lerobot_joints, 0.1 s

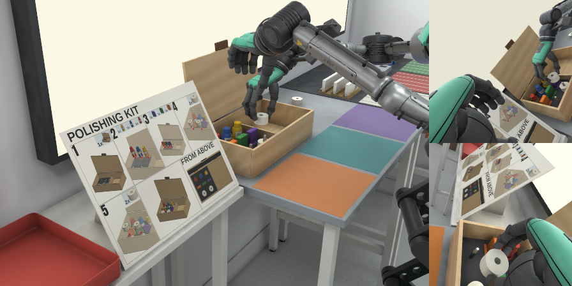R joints 66 55 -57 106 77 -55 6, 548 -134 941, 3 18 -98, 78 62 14, 33, tips 15 22 124, 24 72 125, 6 70 125, -10 43 56, -22 42 51. L joints 99 64 -70 97 122 -60 -32, 538 169 1140, 17 -32 -93, -42 83 -36, 51, tips 15 -14 125, 21 -80 125, 4 -80 125, -12 -81 122, -28 -83 110. Torso joints 234. Base. Camera 442 1135 1439, 17 -89 -42, -98 -19 0
{"right_j1.pos": 65.6, "right_j2.pos": 55.5, "right_j3.pos": -56.5, "right_j4.pos": 105.5, "right_j5.pos": 77.1, "right_j6.pos": -54.9, "right_j7.pos": 6.3, "right_grip.pos": 35, "right_thumb_x.pos": 14.6, "right_thumb_y.pos": 22.4, "right_thumb_z.pos": 124.3, "right_index_x.pos": 24.1, "right_index_y.pos": 71.6, "right_index_z.pos": 125.4, "right_middle_x.pos": 5.9, "right_middle_y.pos": 69.6, "right_middle_z.pos": 125.1, "right_ring_x.pos": -10.2, "right_ring_y.pos": 43.0, "right_ring_z.pos": 56.0, "right_little_x.pos": -21.8, "right_little_y.pos": 41.6, "right_little_z.pos": 50.7, "left_j1.pos": 99.3, "left_j2.pos": 63.5, "left_j3.pos": -70.0, "left_j4.pos": 96.6, "left_j5.pos": 121.9, "left_j6.pos": -59.6, "left_j7.pos": -32.0, "left_grip.pos": 54, "left_thumb_x.pos": 14.8, "left_thumb_y.pos": -13.8, "left_thumb_z.pos": 124.6, "left_index_x.pos": 20.9, "left_index_y.pos": -80.1, "left_index_z.pos": 125.2, "left_middle_x.pos": 4.1, "left_middle_y.pos": -80.3, "left_middle_z.pos": 125.3, "left_ring_x.pos": -12.4, "left_ring_y.pos": -80.7, "left_ring_z.pos": 121.7, "left_little_x.pos": -27.6, "left_little_y.pos": -82.6, "left_little_z.pos": 109.6, "t1.pos": 233.9, "forward.pos": 0.0, "left.pos": 0.0, "turn_left.pos": 0.0}

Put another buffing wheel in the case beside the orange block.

{"right_j1.pos": 66.2, "right_j2.pos": 49.7, "right_j3.pos": -58.3, "right_j4.pos": 102.6, "right_j5.pos": 72.3, "right_j6.pos": -54.6, "right_j7.pos": 9.1, "right_grip.pos": 19, "right_thumb_x.pos": 15.6, "right_thumb_y.pos": 34.2, "right_thumb_z.pos": 122.2, "right_index_x.pos": 23.1, "right_index_y.pos": 66.4, "right_index_z.pos": 124.4, "right_middle_x.pos": 5.9, "right_middle_y.pos": 65.3, "right_middle_z.pos": 123.8, "right_ring_x.pos": -10.4, "right_ring_y.pos": 43.3, "right_ring_z.pos": 55.9, "right_little_x.pos": -21.3, "right_little_y.pos": 41.4, "right_little_z.pos": 51.0, "left_j1.pos": 99.2, "left_j2.pos": 63.5, "left_j3.pos": -70.0, "left_j4.pos": 96.6, "left_j5.pos": 122.0, "left_j6.pos": -59.6, "left_j7.pos": -32.1, "left_grip.pos": 54, "left_thumb_x.pos": 14.9, "left_thumb_y.pos": -13.5, "left_thumb_z.pos": 124.6, "left_index_x.pos": 20.9, "left_index_y.pos": -80.3, "left_index_z.pos": 125.2, "left_middle_x.pos": 4.1, "left_middle_y.pos": -80.4, "left_middle_z.pos": 125.3, "left_ring_x.pos": -12.4, "left_ring_y.pos": -80.9, "left_ring_z.pos": 121.7, "left_little_x.pos": -27.6, "left_little_y.pos": -82.8, "left_little_z.pos": 109.5, "t1.pos": 233.9, "forward.pos": 0.0, "left.pos": 0.1, "turn_left.pos": 0.0}
